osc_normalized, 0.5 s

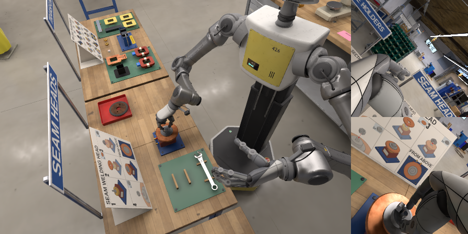R 572 -220 135, 0 -1 -100, 93 -38 0, 12, tips 15 31 134, 16 71 135, 7 47 80, -10 43 72. L 648 225 534, 16 -99 -4, -98 -17 6, 104, tips 9 10 133, 25 -112 135, 7 -113 135, -11 -113 131. Base. Camera 927 370 1121, -35 -49 -80, -75 65 -7

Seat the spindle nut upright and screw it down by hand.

[-0.044, -0.081, 0.005, 0.005, 0.000, -0.188, 0.75, 0.000, 0.000, 0.000, 0.000, 0.000, 0.000, 0.000, 0.000, 0.000, 0.000, 0.000, 0.000, 0.000, 0.000, 0.000, 0.000, 0.000, 0.000, -1.00, 0.000, 0.000, 0.000, 0.000, 0.000, 0.000, 0.000, 0.000, 0.000, 0.000, 0.000, 0.000, 0.000, 0.000, 0.000]
